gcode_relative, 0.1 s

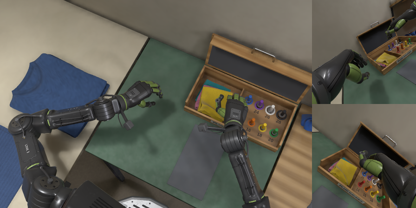R 596 -140 1017, 26 14 -96, 95 17 28, 0, tips 53 87 74, 21 90 125, 4 90 125, -13 90 122, -28 102 104. L 518 114 1028, 33 -39 -86, -86 24 -45, 23, tips 15 -28 124, 21 -65 125, 4 -66 125, -12 -67 122, -27 -68 110. Base. Camera 84 -174 2371, 29 19 -94, 45 -89 -4

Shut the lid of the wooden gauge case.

T1 G91 G1 X1.2 Y-0.1 Z3.5 A-0.1 B-0.5 C-0.5 S4.4
T1 M100 (thumb) -11.7 -16.9 17.5
T1 M100 (index) 0.0 -1.0 0.0
T1 M100 (middle) 0.0 -1.0 0.0
T1 M100 (ring) 0.0 -1.1 0.0
T2 G91 G1 X0.0 Y0.0 Z0.0 A0.0 B0.0 C0.0 S23.0
